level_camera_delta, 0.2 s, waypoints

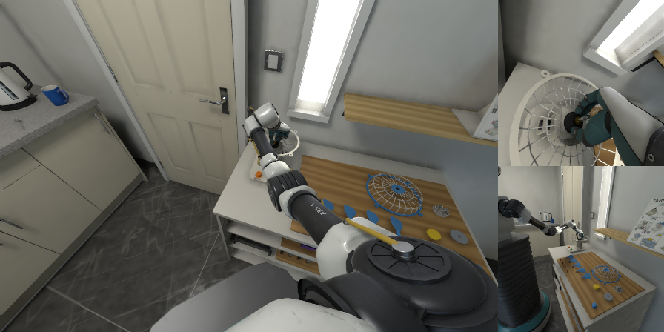R 131 559 666, 0 100 0, 69 0 73, 25, tips 15 25 125, 24 66 125, 6 65 125, -10 42 58, -22 40 53. Base. Head -26 47. Camera 705, 0 74 67, 100 -1 0

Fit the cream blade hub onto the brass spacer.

R500500500500500500499t500501500i500501500m500501500r500500504l501499505 B500500500
